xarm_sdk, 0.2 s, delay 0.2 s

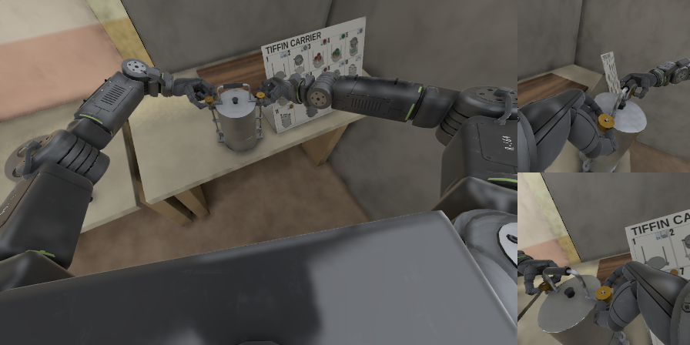R 586 -93 192, 1 83 -55, 100 -1 -1, 9, tips 13 24 90, 15 55 92, 6 37 53, -8 34 49, -18 34 44. L 594 52 190, -57 -62 -54, -74 68 0, 10, tips 16 -21 92, 15 -52 91, 5 -36 56, -8 -33 51, -17 -33 46. Base. Camera 116 -11 616, 45 -8 -89, -17 -98 0
right.set_servo_cartesian([585.7, -93.3, 192.2, -179.2, -56.6, 88.5])
right.set_gripper_position(95)
right.move_thumb(12.9, 24.3, 89.6)
right.move_index(15.3, 54.8, 92.0)
right.move_middle(5.5, 37.1, 53.2)
right.move_ring(-8.2, 33.8, 48.8)
right.move_little(-18.1, 33.9, 43.8)
left.set_servo_cartesian([594.5, 51.7, 189.9, 179.8, -57.3, -132.5])
left.set_gripper_position(108)
left.move_thumb(16.2, -21.3, 92.5)
left.move_index(14.9, -51.8, 91.3)
left.move_middle(5.2, -36.5, 55.7)
left.move_ring(-7.8, -33.2, 50.6)
left.move_little(-17.5, -32.9, 45.6)
base.move(0.0, 0.0, 0.0)

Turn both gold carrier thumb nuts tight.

right.set_servo_cartesian([587.7, -93.9, 192.5, -179.8, -57.0, 85.4])
right.set_gripper_position(0)
right.move_thumb(17.3, 47.5, 75.8)
right.move_index(20.3, 30.8, 74.0)
right.move_middle(5.5, 37.3, 52.7)
right.move_ring(-8.2, 34.8, 47.8)
right.move_little(-17.9, 34.2, 43.4)
left.set_servo_cartesian([594.3, 52.1, 191.0, 179.6, -57.2, -136.1])
left.set_gripper_position(0)
left.move_thumb(16.7, -46.2, 75.8)
left.move_index(21.0, -27.4, 74.0)
left.move_middle(5.2, -37.5, 53.2)
left.move_ring(-8.7, -34.2, 47.5)
left.move_little(-17.6, -33.9, 43.6)
